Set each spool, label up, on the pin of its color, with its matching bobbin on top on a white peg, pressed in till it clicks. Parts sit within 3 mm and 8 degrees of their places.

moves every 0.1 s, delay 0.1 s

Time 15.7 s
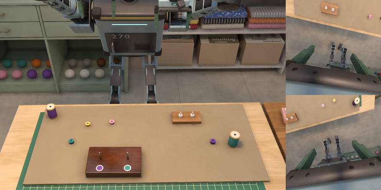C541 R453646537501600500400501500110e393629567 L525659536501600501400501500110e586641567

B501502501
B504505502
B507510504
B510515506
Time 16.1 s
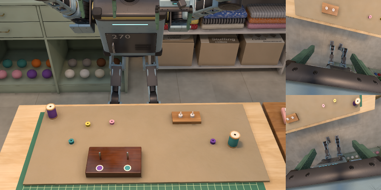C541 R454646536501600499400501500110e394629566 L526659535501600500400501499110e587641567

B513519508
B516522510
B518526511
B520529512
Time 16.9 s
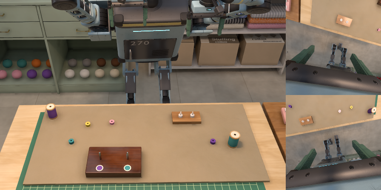C541 R486646519501600499400501493110e421629546 L557659523501600500400501493110e613641559

B525537516
B525537515
B525537515
B524536515
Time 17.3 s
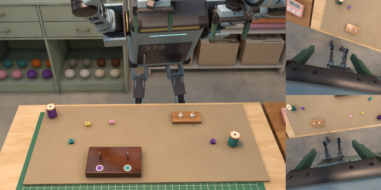C541 R511646507501600500401501488110e448629529 L582659515501600500401501487110e639641554

B523533514
B521531513
B519529513
B517525511
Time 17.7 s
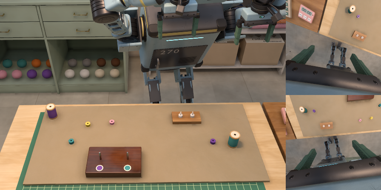C541 R529646499501600500401501484110e462629520 L600659510500600501401501483110e653641551

R500500501 B516522509
B513518508
B510514506
B507510504
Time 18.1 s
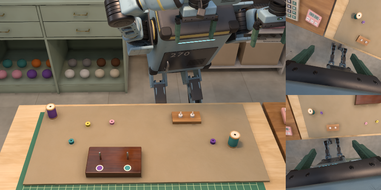C541 R543646494501600500402500481110e478629512 L614659507500600501402500481110e667641549

B504505502
hold
hold
hold
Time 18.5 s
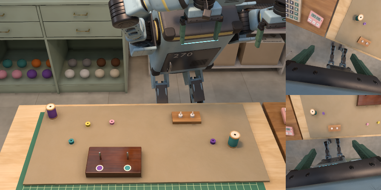C541 R544646494501600500402501481110e480629511 L615659506501600501402501480110e669641549

hold
hold
hold
hold
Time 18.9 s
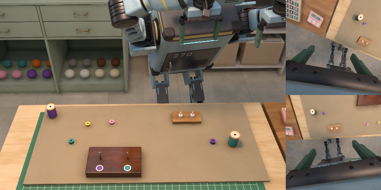C541 R545646494501600500402501481110e479629511 L615659507501600501402501480110e669641549

R506512494
R513524487500500501500
R519534482
R521539480500500500460
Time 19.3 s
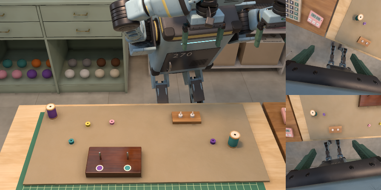C541 R550655489500600500402500481110e483633507 L615659507501600501402501480110e669641549

R522541479500500500460e513515486
R522540479500500500460e515514488
R522540479500500500470
R522541479
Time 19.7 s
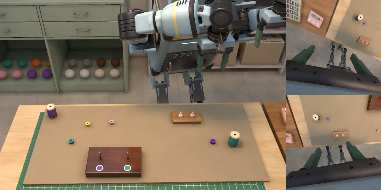C541 R558671481499600500402499481069e488638502 L615659507501600500402501480110e669641549

R522541479
R522540479
R523540479
R523541479e522519493
